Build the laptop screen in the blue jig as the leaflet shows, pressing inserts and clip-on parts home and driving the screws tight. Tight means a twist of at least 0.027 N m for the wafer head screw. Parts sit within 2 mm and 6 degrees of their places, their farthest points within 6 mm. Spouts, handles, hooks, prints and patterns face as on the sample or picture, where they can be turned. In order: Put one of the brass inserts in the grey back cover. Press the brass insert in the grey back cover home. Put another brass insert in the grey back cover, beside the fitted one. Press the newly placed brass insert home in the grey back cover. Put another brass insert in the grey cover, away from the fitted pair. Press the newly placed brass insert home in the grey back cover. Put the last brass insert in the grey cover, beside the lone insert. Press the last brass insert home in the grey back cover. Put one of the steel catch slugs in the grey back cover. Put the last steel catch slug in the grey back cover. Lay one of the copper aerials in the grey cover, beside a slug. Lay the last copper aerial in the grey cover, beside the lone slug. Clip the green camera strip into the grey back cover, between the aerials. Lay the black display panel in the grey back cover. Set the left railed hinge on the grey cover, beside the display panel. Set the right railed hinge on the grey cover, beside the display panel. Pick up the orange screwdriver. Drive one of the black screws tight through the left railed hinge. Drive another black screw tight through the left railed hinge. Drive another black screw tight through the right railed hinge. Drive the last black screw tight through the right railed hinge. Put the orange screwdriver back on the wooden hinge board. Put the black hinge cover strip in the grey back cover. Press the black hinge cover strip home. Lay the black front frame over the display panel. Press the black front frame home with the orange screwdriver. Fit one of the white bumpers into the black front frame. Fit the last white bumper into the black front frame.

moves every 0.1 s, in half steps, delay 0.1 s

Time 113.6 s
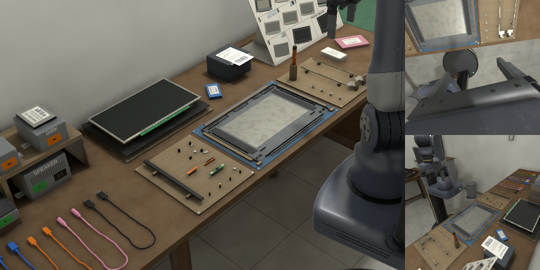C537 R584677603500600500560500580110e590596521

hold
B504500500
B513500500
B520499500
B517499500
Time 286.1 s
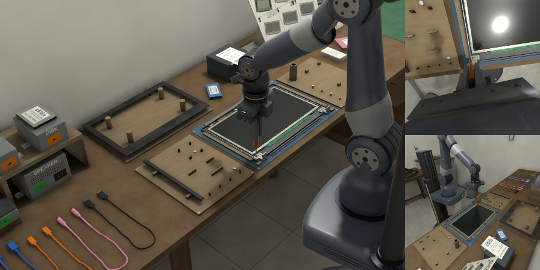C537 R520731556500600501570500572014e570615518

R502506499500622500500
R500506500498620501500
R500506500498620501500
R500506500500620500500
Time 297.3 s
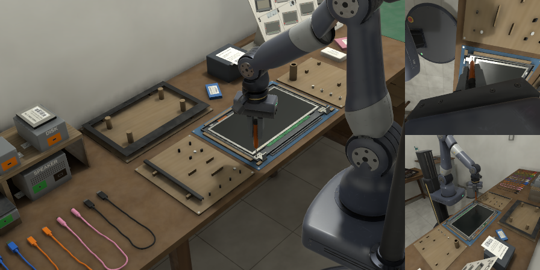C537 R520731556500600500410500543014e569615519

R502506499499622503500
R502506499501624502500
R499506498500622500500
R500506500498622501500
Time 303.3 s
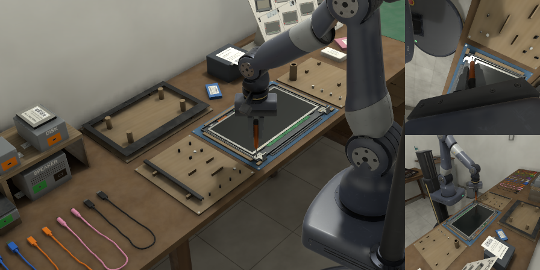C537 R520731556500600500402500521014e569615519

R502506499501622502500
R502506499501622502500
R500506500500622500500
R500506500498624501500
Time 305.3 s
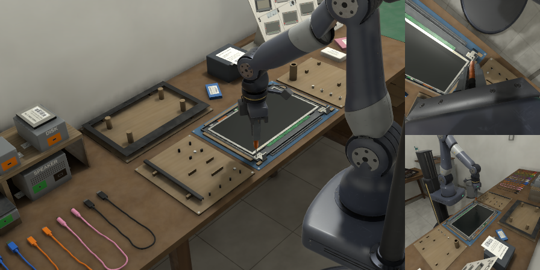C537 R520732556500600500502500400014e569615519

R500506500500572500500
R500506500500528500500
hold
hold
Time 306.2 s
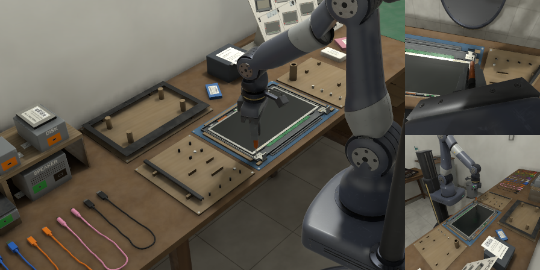C537 R520731556501600500474501403014e569615519

R502500499500380500500
R502500499500382500500
R503498501500380500500
R503498501499380498500
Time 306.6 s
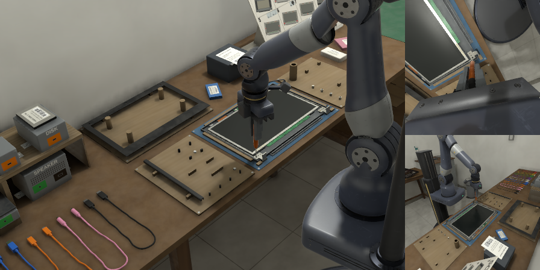C537 R520731556500600501557501418014e570615518

R502500499499382498500
R500500500500382500500
R502500499500380500500
R503500501500380500500
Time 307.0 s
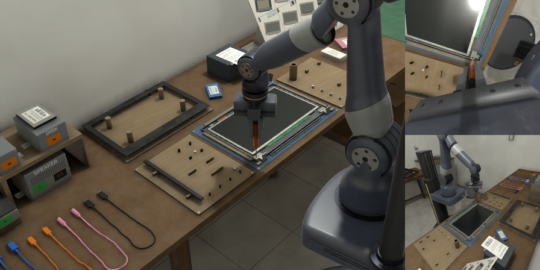C537 R520731556500600501600500493014e570615518

R503500501499388498500
R502506499499430498500
R502512499500484500500
R502510499500546500500
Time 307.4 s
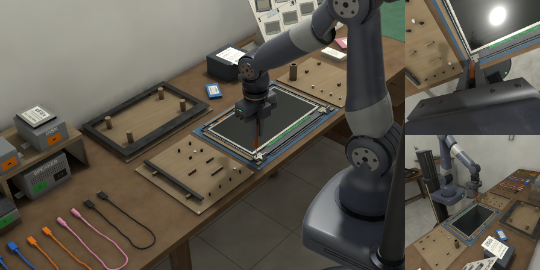C537 R520732556500600501578499563014e569615519

R500512500500594500500
R500512500500616500500
R500512500501622502500
R500512500501622502500
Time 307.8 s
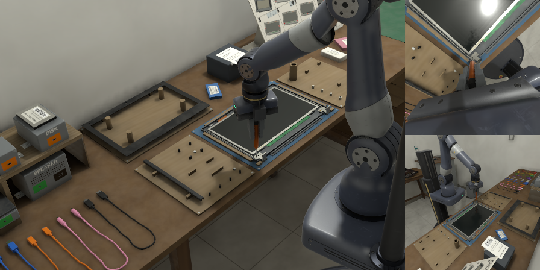C537 R520732556501600501599499513014e569615519

R500512500501620502500
R500510500501622502500
R501510502501622502500
R501510502498622501500
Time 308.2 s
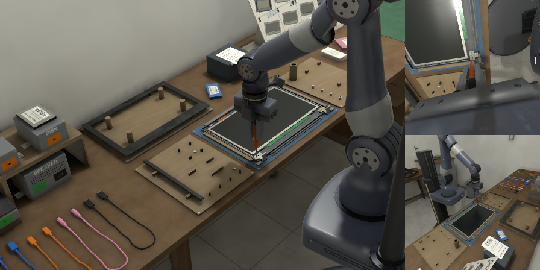C537 R520732556501600501572500430014e569615519

R501510502498624501500
R500510500500622500500
R502510499502614499500
R502510499500572500500
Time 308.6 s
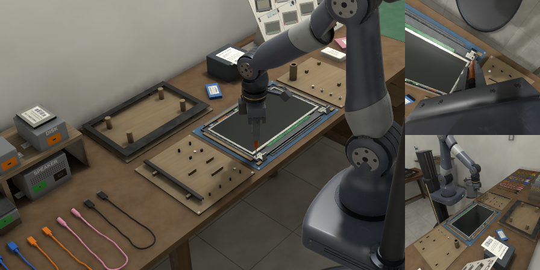C537 R520732556501600500490500400014e569615519

R502510499500528500500
hold
hold
R503498501
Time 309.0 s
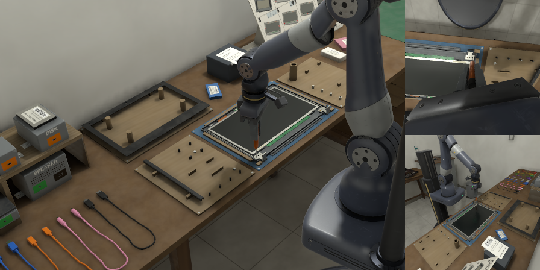C537 R520732556501600500460501408014e569615519

R503484501
R506472508500498500500
R512470519500492500500
R529482536500480500500
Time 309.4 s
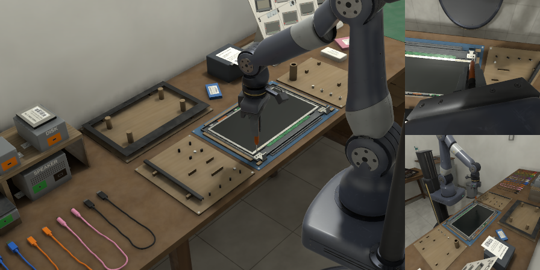C537 R521728557501600500461501408014e571614518

R544492555500470500500
R555496572500464500500
R563496580500460500500
R566498582502456499500
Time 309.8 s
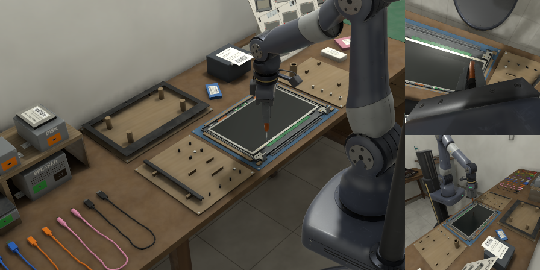C537 R530726570500600500483500401014e574614520

R565498585502454499500
R565498585502454499500
R566498582500456500500
R566498582499454498500
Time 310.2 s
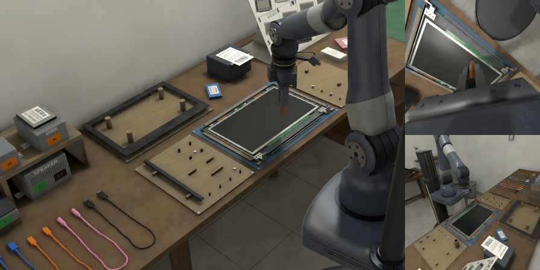C537 R544725589500600500517500401014e575616527

R565498585501450497500
R564500583502446499500
R564500581502444499500
R564502583502444499500
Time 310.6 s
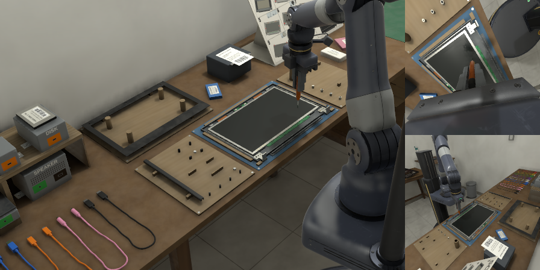C537 R558725607500600500552500415014e577619538

R564502583500442500500
R565502581500442500500
R563502580502444499500
R557502571502452499500
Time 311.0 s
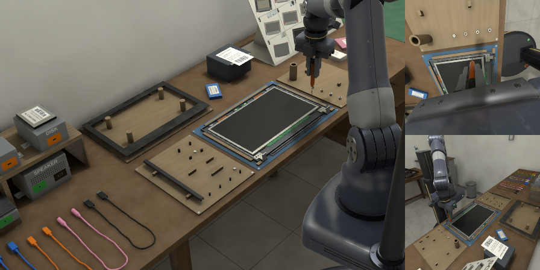C537 R572726625500600500583500444013e581624550

R548502560502460499500
R533502540502472499500
R518502521499482498500
R508502509
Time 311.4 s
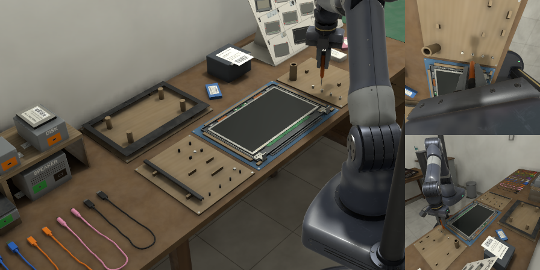C537 R581727637500600500595500468013e584630560

R501500502502498499500
hold
hold
hold
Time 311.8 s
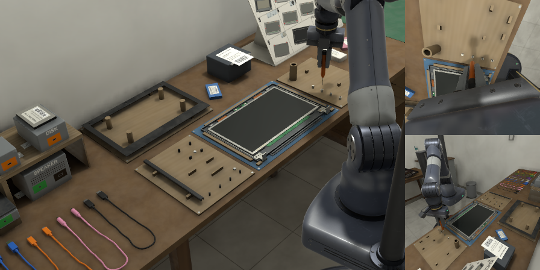C537 R581727637501600501595500470013e585631561

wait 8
R499506498
R500512496
R500514496
R499510498
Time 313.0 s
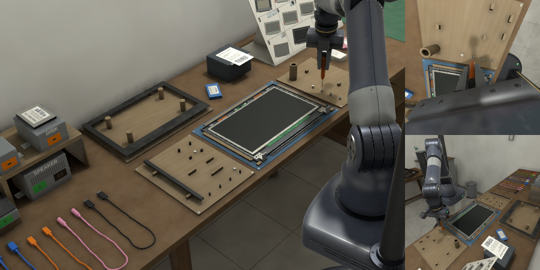C537 R581729637501600501595500470013e585631561

R500508500
R500506500
hold
hold
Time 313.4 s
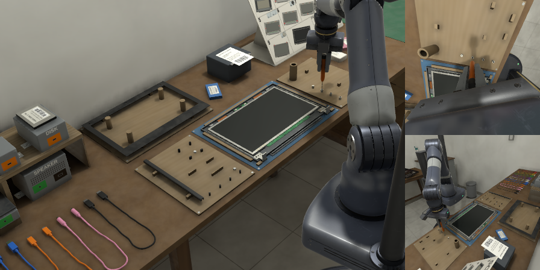C537 R581730637501600501595500470013e584632562

R499488498
R498476494500496500500
R488474483500478500500
R477484466500454500500
R463492449500430500500
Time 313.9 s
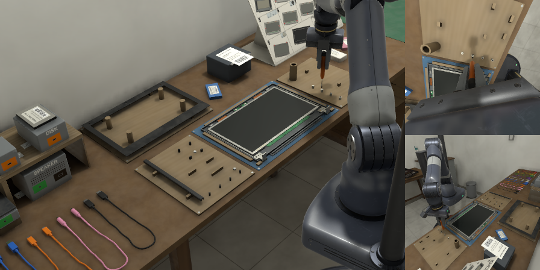C537 R580727636501600501597500477013e584630560

R452496436498412501500
R447496427498400501500
R446496425500396500500
R445496424500394500500
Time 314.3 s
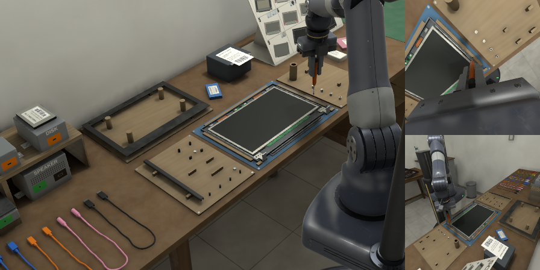C537 R571726623500600501593500538013e581624550

R444496426498394501500
R444498426498396501500
R447498427500396500500
R447498427500394500500
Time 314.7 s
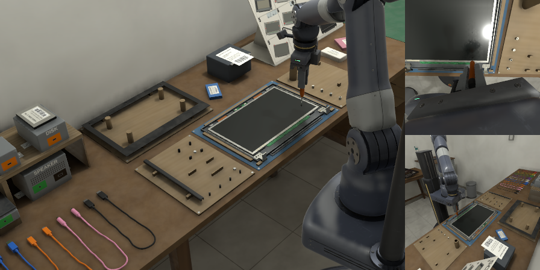C537 R559725607500600500539500592013e578619539

R448498431500396500500
R449500433498398501500
R449500433498396501500
R450500435500396500500
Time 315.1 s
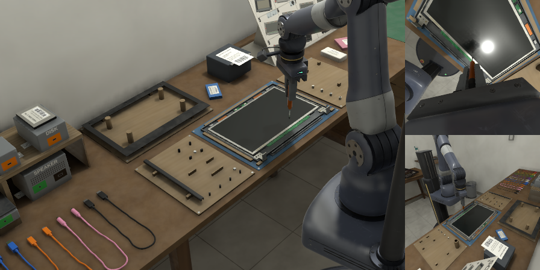C537 R547725591500600500461500592013e576616529

R452502434500396500500
R449502433500394500500
R450502435498396501500
R449500433498394501500
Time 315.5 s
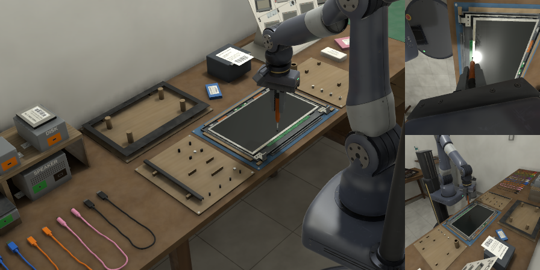C537 R536726577501600500407500538013e575615522

R452502436498398501500
R457502440498404501500
R463502451499418503500
R475506467501446502500
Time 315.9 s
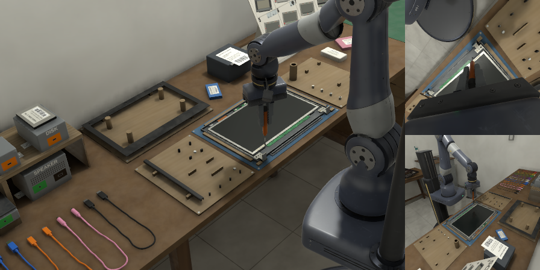C537 R526726562501600500407501463013e574614518

R488512483500478500500
R498510494
hold
hold
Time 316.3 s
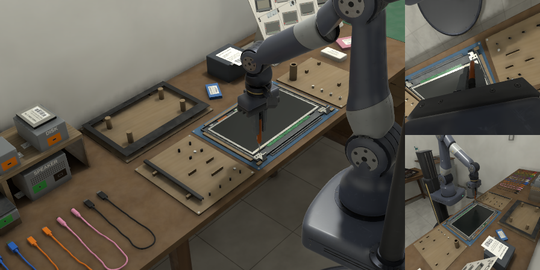C537 R522728557501600500419500441013e572614517

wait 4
R501500502
hold
hold
hold
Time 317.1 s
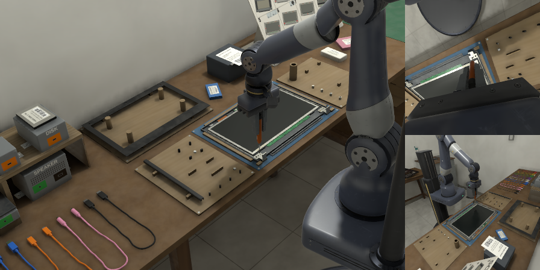C537 R523728558500600500419500441013e572614517

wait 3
R505504507500496500500
R507508510498494501500
R506510508
R502508504
R500508500
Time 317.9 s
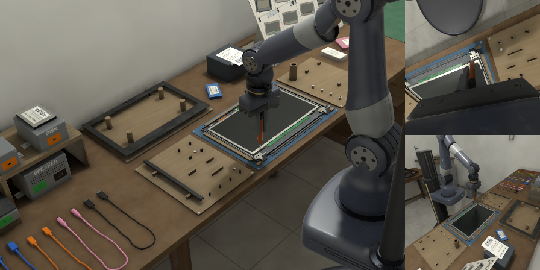C537 R523730559500600499421500439013e571615519

R502506499
R502504499
hold
hold
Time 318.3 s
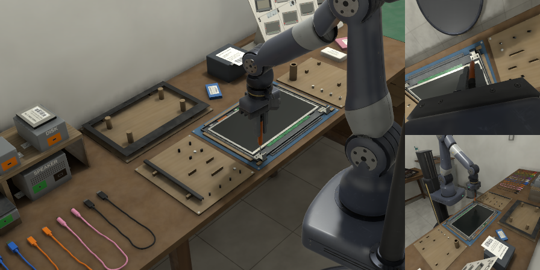C537 R523731559500600499421500439013e570615520

R500502500
R500504500500508500500
R500504500500550500500
R502506499500594500500
R502504499500616500500
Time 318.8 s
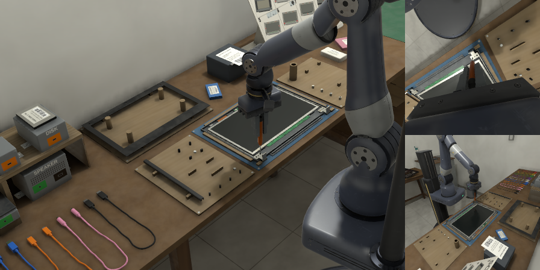C537 R523731559500600499408500460013e570615520

R503504501500620500500
R503504501500620500500
R502504499500620500500
R502504499500622500500
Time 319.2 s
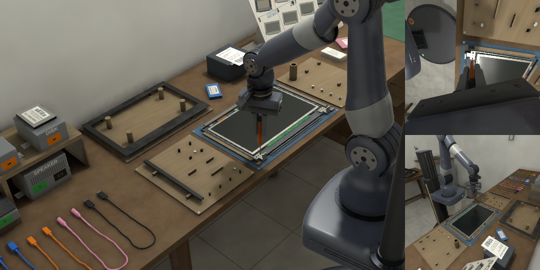C537 R523731559499600499411500546013e571615519

R502504499500622500500
R502504499500622500500
R502504499500620500500
R502504499498620501500
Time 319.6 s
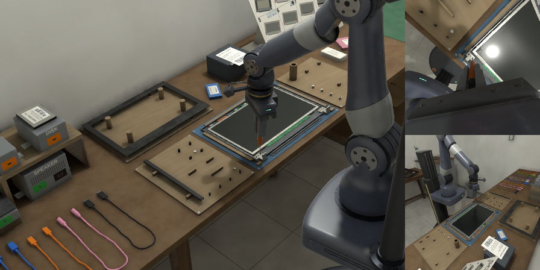C537 R523731559499600501481499598013e571615519

R502504499498620501500
R502504499500620500500
R502504499500622500500
R502504499498620501500
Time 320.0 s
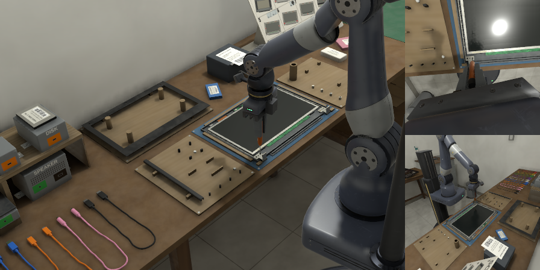C537 R523731559499600501565499576013e571615519

R502504499498620501500
R502504499500620500500
R500504500500622500500
R500504500498620501500
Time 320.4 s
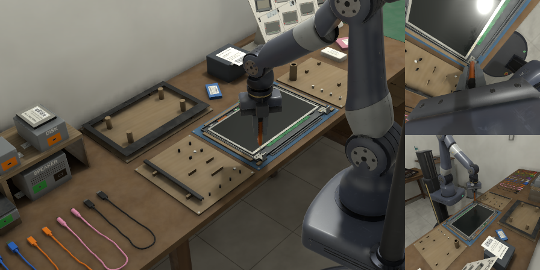C537 R523731559500600501600500497013e571615519

R500504500498620501500
R502504499500620500500
R502504499500620500500
R502504499500622500500
